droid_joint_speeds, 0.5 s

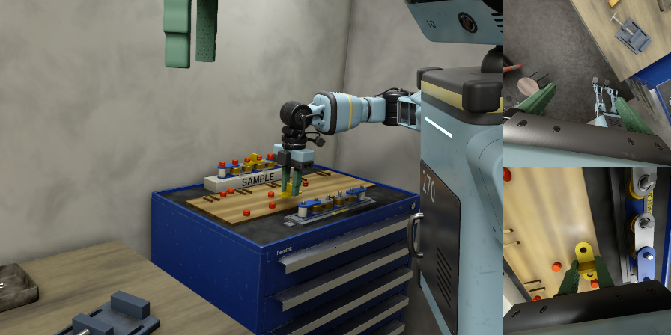R joints 64 85 -62 113 -94 86 -20, 344 -468 1009, 0 0 -100, -74 68 0, 28. L joints -19 146 40 66 136 -106 16, 440 361 1399, 0 0 -100, 0 -100 0, 110. Torso joints 517. Base. Camera 331 850 1418, 9 -96 -26, -99 -11 6

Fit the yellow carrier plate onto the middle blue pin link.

[0.13, 0.60, -0.15, 0.63, 0.20, -0.15, 0.09, 1.00, -0.01, 0.00, 0.00, -0.01, 0.00, 0.00, 0.00, 0.00, 0.000, 0.000, 0.000, 0.000]
